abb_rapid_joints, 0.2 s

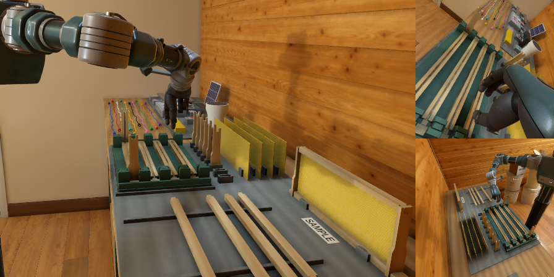R joints 82 76 -93 113 111 -52 -47, 441 -205 1060, 0 3 -100, 29 96 2, 34, tips 15 22 124, 24 71 126, 6 71 125, -10 40 66, -21 39 59. Torso joints 820. Base. Camera -58 -1281 1323, 49 84 -25, 87 -50 3
MoveAbsJ [81.9,75.6,-92.6,113.2,111.3,-51.9,-46.6], vmax, fine, tool0;
g_MoveTo 34.0;
Set_thumb [15.1,22.3,124.2];
Set_index [24.0,71.3,125.7];
Set_middle [6.4,71.3,125.4];
Set_ring [-9.6,40.3,65.6];
Set_little [-21.1,39.0,59.1];
Set_torso [820.4];
Set_base [0.0,0.0,0.0];

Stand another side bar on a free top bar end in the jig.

MoveAbsJ [81.3,67.3,-90.8,103.0,112.2,-53.9,-48.6], vmax, fine, tool0;
Set_thumb [14.8,22.0,124.3];
Set_index [24.0,71.5,125.7];
Set_middle [6.4,71.8,125.6];
Set_ring [-9.6,40.3,65.8];
Set_little [-21.0,39.6,58.5];
Set_base [0.0,0.1,0.0];
